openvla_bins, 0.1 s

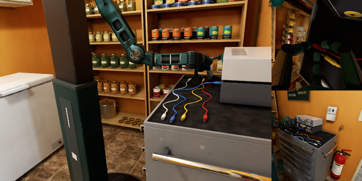R 407 -83 1141, 47 54 69, -46 82 -33, 26, tips 0 -21 153, 18 10 152, -19 11 152. Base. Camera 1272, -5 -95 -30

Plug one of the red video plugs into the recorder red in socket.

127 126 127 128 128 128 50 128 128 128 128 128 128 128 128 128 128 128 128
